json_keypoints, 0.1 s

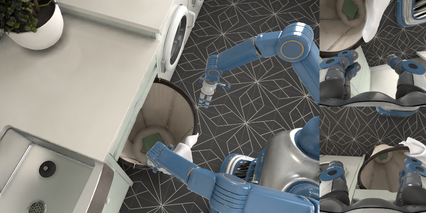R 502 -247 796, 0 0 -100, 0 100 0, 115, tips 0 -72 116, 15 70 117, -15 70 117. L 591 162 747, 0 0 -100, -98 21 0, 53, tips 0 39 116, 15 -37 117, -15 -37 117. Camera 466 377 1898, 19 -39 -90, -93 -36 -4
{"right": {"points": [502.4, -246.8, 916.0, 502.3, -314.1, 796.0, 502.3, -179.5, 796.0], "thumb": [0.0, -71.6, 115.8], "index": [15.3, 70.4, 117.4], "middle": [-15.3, 70.4, 117.4]}, "left": {"points": [591.3, 161.9, 867.2, 555.0, 169.3, 747.3, 626.7, 154.2, 747.1], "thumb": [0.0, 38.5, 115.7], "index": [15.2, -37.4, 117.1], "middle": [-15.2, -37.4, 117.1]}}

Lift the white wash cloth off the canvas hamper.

{"right": {"points": [502.4, -246.9, 915.9, 502.4, -314.2, 795.9, 502.4, -179.6, 795.9]}, "left": {"points": [594.9, 148.6, 848.7, 561.8, 165.4, 728.8, 627.0, 131.6, 728.6], "thumb": [0.0, 38.6, 115.8], "index": [15.2, -37.2, 117.0], "middle": [-15.2, -37.2, 117.0]}}
